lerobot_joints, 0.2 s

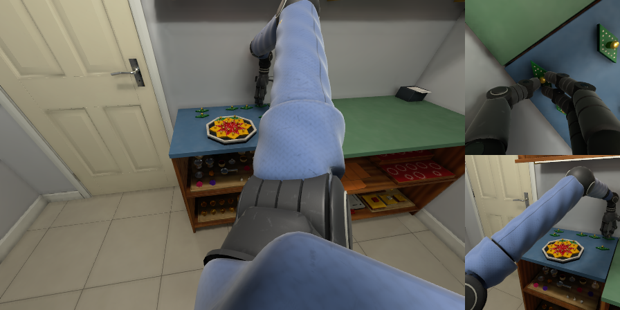R joints -24 119 -35 53 -47 57 -15, 413 -1156 820, 1 0 -100, 2 100 0, 3, tips 0 -15 177, 15 13 179, -15 9 177. Torso joints 444. Base. Head -64 39. Camera 91 -87 1270, 34 -69 -64, -90 -44 0
{"j1.pos": -24.3, "j2.pos": 119.3, "j3.pos": -35.4, "j4.pos": 52.9, "j5.pos": -47.3, "j6.pos": 56.5, "j7.pos": -15.3, "grip.pos": 2, "thumb_x.pos": 0.0, "thumb_y.pos": -15.1, "thumb_z.pos": 176.5, "index_x.pos": 15.2, "index_y.pos": 12.8, "index_z.pos": 179.0, "middle_x.pos": -15.2, "middle_y.pos": 8.7, "middle_z.pos": 177.1, "t1.pos": 443.9, "forward.pos": 0.0, "left.pos": 0.0, "turn_left.pos": 0.0, "pan.pos": -63.7, "tilt.pos": 39.0}

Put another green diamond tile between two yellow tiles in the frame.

{"j1.pos": -20.9, "j2.pos": 120.7, "j3.pos": -35.9, "j4.pos": 54.8, "j5.pos": -50.7, "j6.pos": 55.5, "j7.pos": -12.0, "grip.pos": 0, "thumb_x.pos": 0.0, "thumb_y.pos": -12.5, "thumb_z.pos": 174.8, "index_x.pos": 15.2, "index_y.pos": 8.8, "index_z.pos": 177.8, "middle_x.pos": -15.2, "middle_y.pos": 8.8, "middle_z.pos": 177.1, "t1.pos": 444.0, "forward.pos": 0.0, "left.pos": 0.0, "turn_left.pos": 0.0, "pan.pos": -63.7, "tilt.pos": 39.0}
